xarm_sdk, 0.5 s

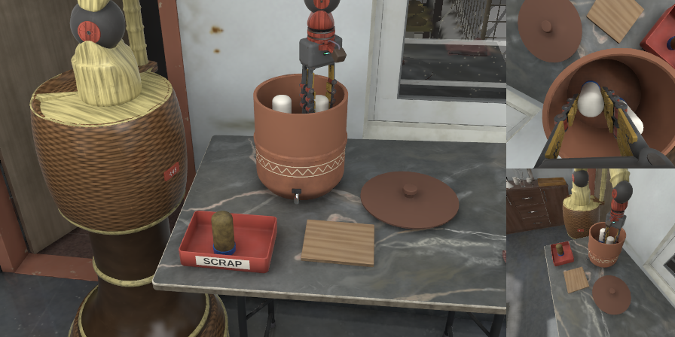R 522 213 220, -1 0 -100, -53 -85 0, 46. Camera 1055 -973 890, -44 71 -55, 86 50 -4
arm.set_servo_cartesian([521.6, 213.4, 220.0, 179.9, 0.4, -32.1])
arm.set_gripper_position(296)

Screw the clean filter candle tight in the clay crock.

arm.set_servo_cartesian([520.6, 212.7, 219.3, 179.8, -0.3, -97.3])
arm.set_gripper_position(236)
